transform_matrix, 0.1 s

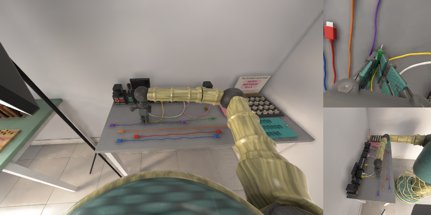R 633 90 26, 0 3 -100, 100 -10 0, 11. Base. Camera 132 -4 644, 71 -3 -71, -5 -100 0
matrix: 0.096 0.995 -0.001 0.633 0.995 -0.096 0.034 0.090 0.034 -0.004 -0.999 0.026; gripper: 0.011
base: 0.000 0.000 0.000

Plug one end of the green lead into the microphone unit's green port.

matrix: 0.096 0.995 0.000 0.637 0.995 -0.096 0.034 0.094 0.033 -0.003 -0.999 0.061; gripper: 0.000
